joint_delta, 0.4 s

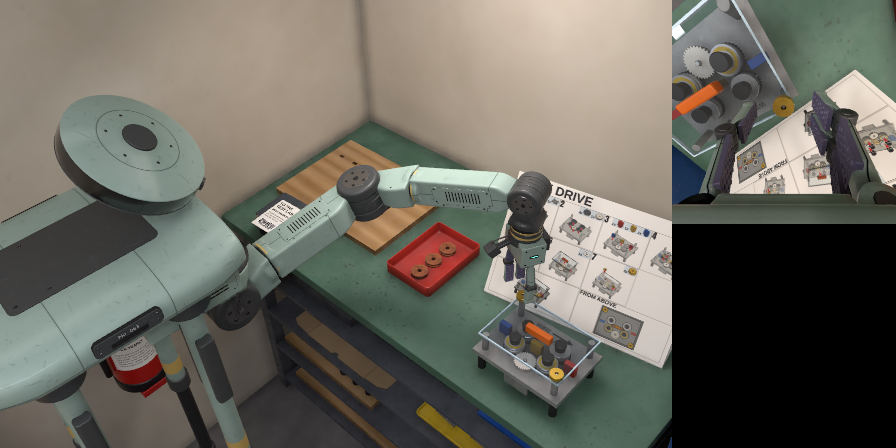R joints 1 103 82 67 81 103 136, 728 -357 160, 0 0 -100, 44 90 0, 60. Torso joints 616. Camera -168 -1031 1335, 42 62 -66, 77 -63 -10

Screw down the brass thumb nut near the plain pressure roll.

R446546449582447544448520
